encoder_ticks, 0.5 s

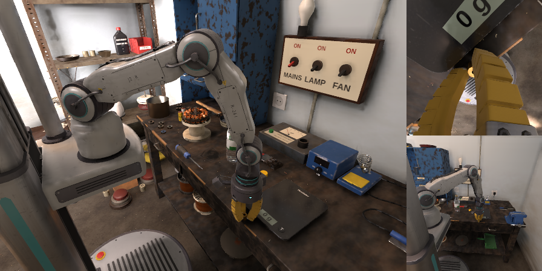R joints 46 64 97 19 -16, 365 -313 11, 0 0 -100, -50 -87 0, 16. Torso joints 501. Camera 16 -655 566, 46 74 -48, 84 -54 -4
2568,2776,3155,2260,1866,16,501

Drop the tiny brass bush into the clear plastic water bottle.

2534,2692,3203,2295,1865,11,501
